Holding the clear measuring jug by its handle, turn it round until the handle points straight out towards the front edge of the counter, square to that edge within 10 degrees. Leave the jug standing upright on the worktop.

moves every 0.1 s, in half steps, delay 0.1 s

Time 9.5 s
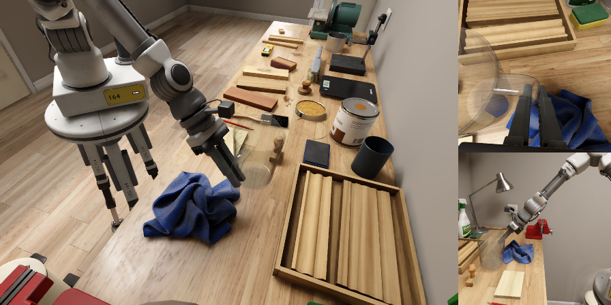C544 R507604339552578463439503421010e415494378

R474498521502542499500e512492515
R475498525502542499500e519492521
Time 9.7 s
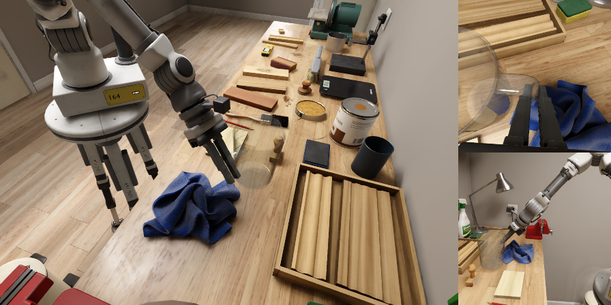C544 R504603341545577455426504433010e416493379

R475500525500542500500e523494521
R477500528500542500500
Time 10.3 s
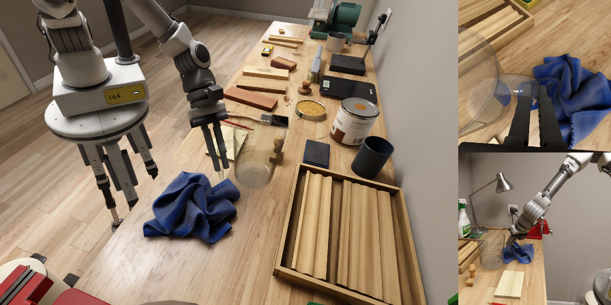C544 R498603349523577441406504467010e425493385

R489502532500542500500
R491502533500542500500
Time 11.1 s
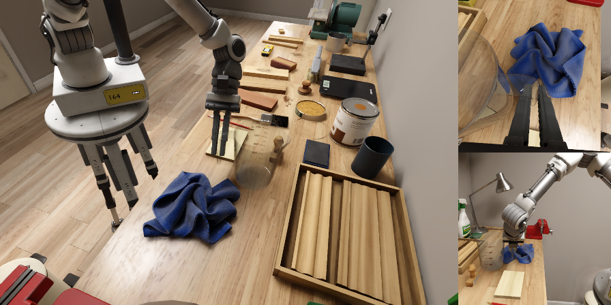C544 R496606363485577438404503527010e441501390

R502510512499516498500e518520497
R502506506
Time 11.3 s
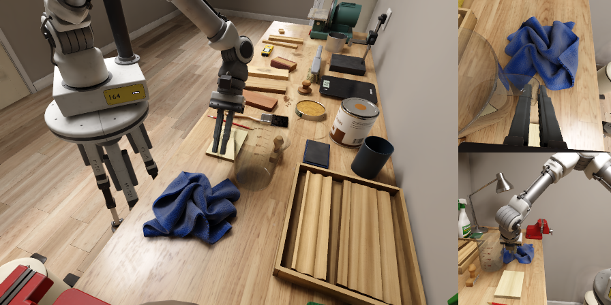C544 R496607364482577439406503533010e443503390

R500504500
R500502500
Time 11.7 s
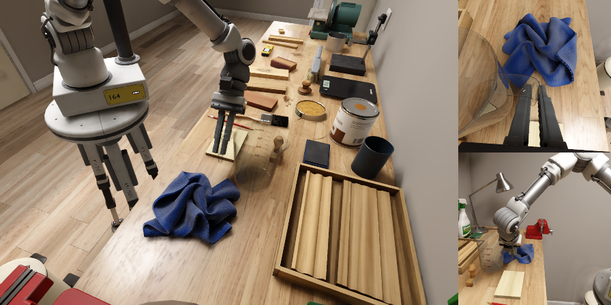C544 R496607364482577439406504533010e444504390

hold
R500500500500500500523
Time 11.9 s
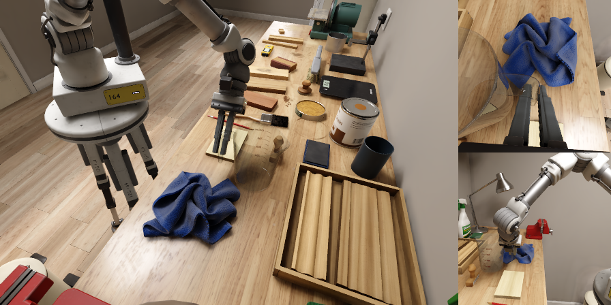C544 R496607364482577439406504533011e444504390

hold
hold
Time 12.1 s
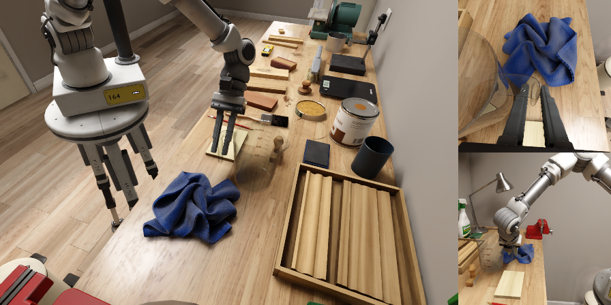C544 R496607364482577439406504533032e444504390

hold
hold
R501494504
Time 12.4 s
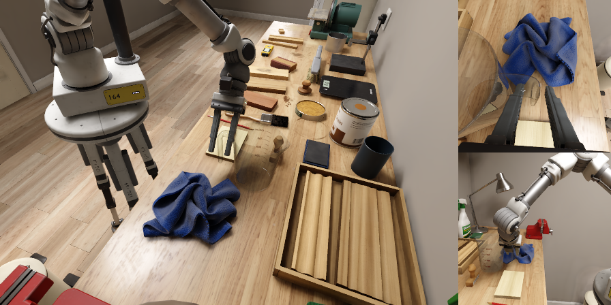C544 R496607364482577439406504533033e444504390

R504484511
R509462529
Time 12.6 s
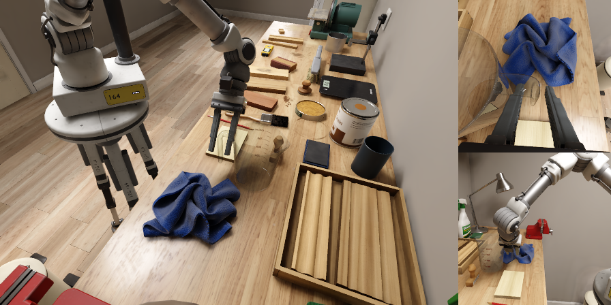C544 R497606365482577439406504533033e443503390

R514442546
R517420560
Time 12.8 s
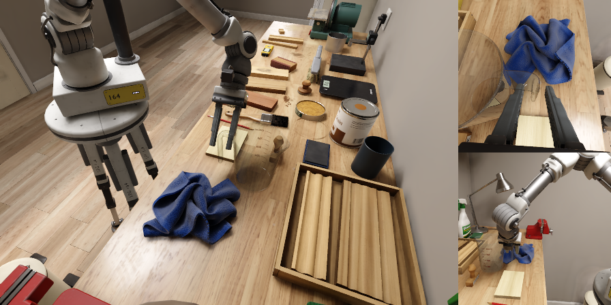C544 R498599371482577439406504533033e443500393

R518410564
R518404557
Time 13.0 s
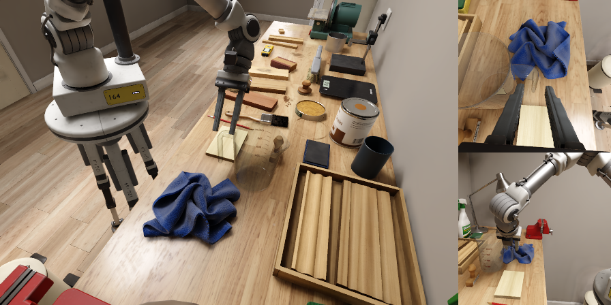C544 R500592376482577439406504533033e442496397

R515406550500502500540
R509428535501502502540
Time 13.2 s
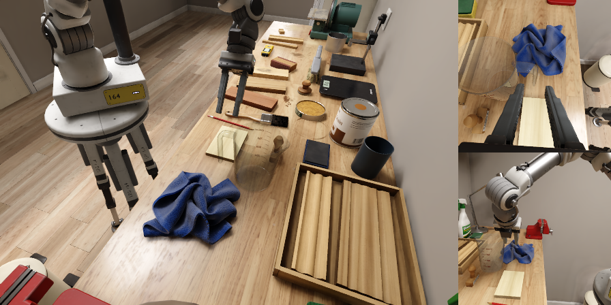C544 R502580382482577439406504534045e440493401

R508454525501500502540
R505478513500500500528
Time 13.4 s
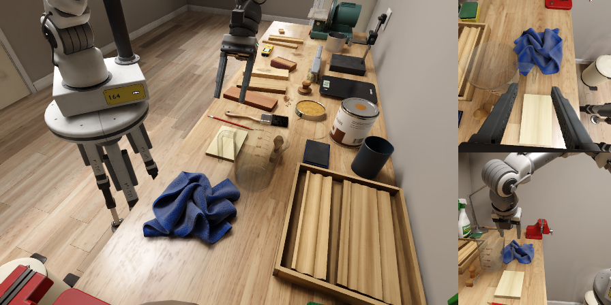C544 R502577384481577440406503534067e439492403

Re499502498
hold
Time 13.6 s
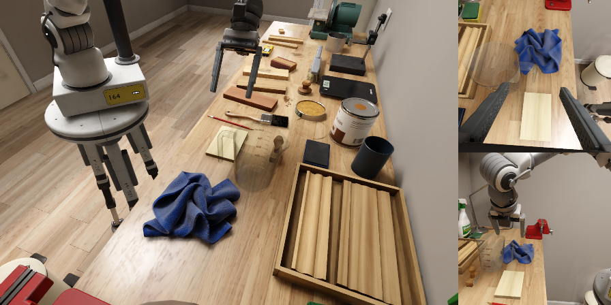C544 R503576384482577439406504534080e439491403

hold
hold
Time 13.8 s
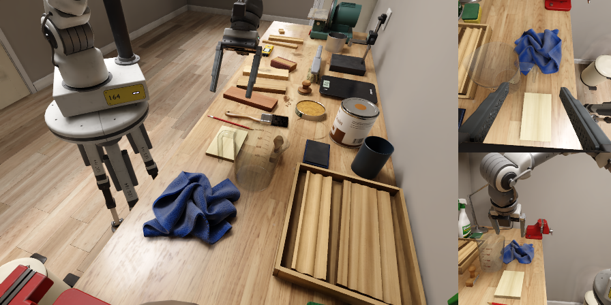C544 R502576384481577439406504534080e439492403

hold
hold
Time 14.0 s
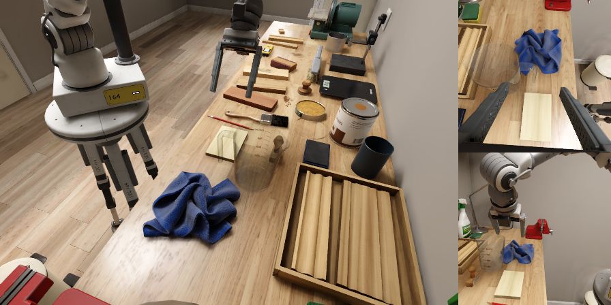C544 R503576384481577439406504534080e439492403

hold
hold
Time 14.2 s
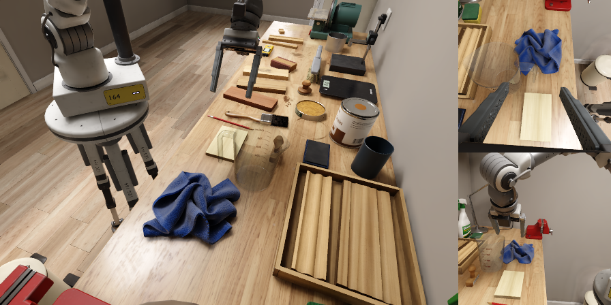C544 R503576384481577439406504534080e439492403

hold
hold
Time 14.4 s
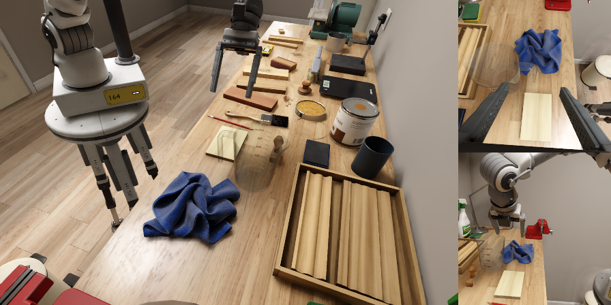C544 R503576384481577439406504534080e439492403

done
